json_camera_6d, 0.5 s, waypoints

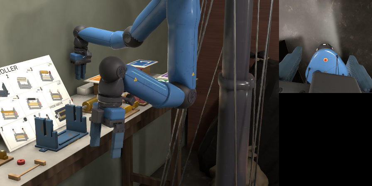R -296 -82 2219, -6 94 32, 72 -18 67, 18. L -97 154 1251, -11 98 19, -62 -21 76, 94. Camera 624, 0 -96 -27
{"right": {"position": [-0.296, -0.082, 2.219], "rotation": [-0.690, -0.274, 0.670, 0.721, -0.184, 0.668], "gripper": 0.018}, "left": {"position": [-0.097, 0.154, 1.251], "rotation": [-0.778, 0.037, -0.627, -0.619, -0.214, 0.755], "gripper": 0.094}}

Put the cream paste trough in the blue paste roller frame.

{"right": {"position": [-0.294, -0.083, 2.230], "rotation": [-0.881, -0.222, 0.418, 0.466, -0.247, 0.850], "gripper": 0.018}, "left": {"position": [-0.098, 0.154, 1.251], "rotation": [-0.778, 0.037, -0.627, -0.619, -0.214, 0.755], "gripper": 0.094}}
